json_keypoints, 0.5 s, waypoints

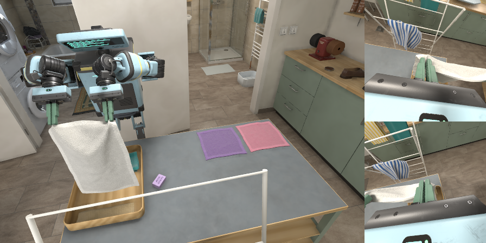R 717 -98 492, 77 -1 -64, 0 -100 1, 3. L 716 88 474, 76 0 -65, -1 -100 -1, 5. Base. Camera 1370 262 910, -79 11 -60, 17 98 -4
{"right": {"points": [625.0, -96.6, 569.5, 717.0, -86.6, 492.2, 716.9, -109.3, 492.5]}, "left": {"points": [624.4, 87.6, 551.7, 715.9, 75.5, 474.0, 716.1, 100.2, 474.3]}, "base": [0.0, 0.0, 0.000]}

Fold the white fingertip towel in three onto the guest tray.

{"right": {"points": [624.8, -95.8, 570.5, 716.3, -86.9, 492.7, 716.2, -106.9, 492.8]}, "left": {"points": [624.0, 89.6, 552.2, 715.2, 76.6, 474.2, 715.4, 102.9, 474.4]}, "base": [0.0, -19.3, -0.001]}
